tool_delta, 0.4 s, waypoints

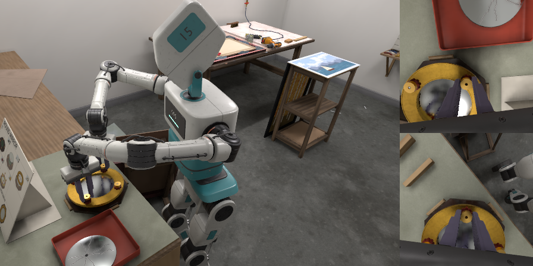R -372 883 985, 0 100 0, 99 0 -14, 25. L -386 883 798, 0 100 0, -72 0 -69, 26. Base. Camera 969, 4 56 82, 100 -7 0

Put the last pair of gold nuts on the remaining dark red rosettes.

R500500504501500547475 L499500504500500547475 B500500500
